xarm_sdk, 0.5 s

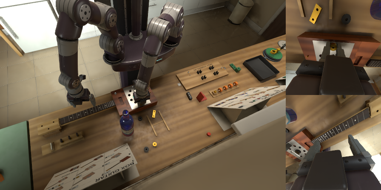R 247 -433 196, 0 -1 -100, -34 -94 0, 94. L 306 -116 72, -1 1 -100, -12 -99 -1, 23. Base. Camera 701 -325 948, -44 24 -86, 41 91 5
right.set_servo_cartesian([247.3, -433.4, 196.4, 179.7, -0.3, -20.0])
right.set_gripper_position(850)
left.set_servo_cartesian([305.8, -115.5, 72.4, -179.6, 0.5, -6.9])
left.set_gripper_position(207)
base.move(0.0, 0.0, 0.0)

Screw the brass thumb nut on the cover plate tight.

right.set_servo_cartesian([247.3, -433.6, 196.3, 179.8, -0.3, -20.0])
left.set_servo_cartesian([305.9, -115.6, 71.4, -180.6, 0.6, -76.5])
left.set_gripper_position(0)
base.move(0.1, -0.2, 0.0)
